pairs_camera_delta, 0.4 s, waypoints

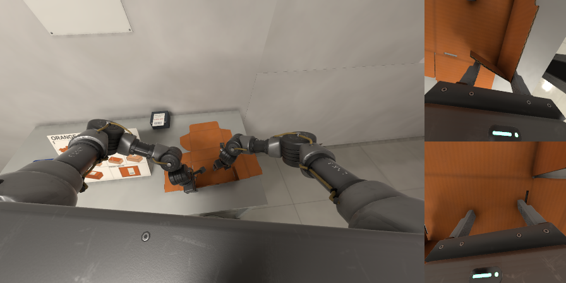R 59 147 863, -9 39 92, 90 -36 24, 94. L -94 230 763, 19 45 87, 21 85 -49, 62. Base. Head 4 56. Camera 1613, 0 -56 -83

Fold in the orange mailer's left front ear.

R: position x=+0 y=+7 z=+11 rotation rx=-0.2 ry=-0.2 rz=+0.1 grip=+1 | L: position x=+29 y=-8 z=+6 rotation rx=-0.1 ry=+0.0 rz=+0.1 grip=-33 | head pan=-0.1 tilt=+0.0
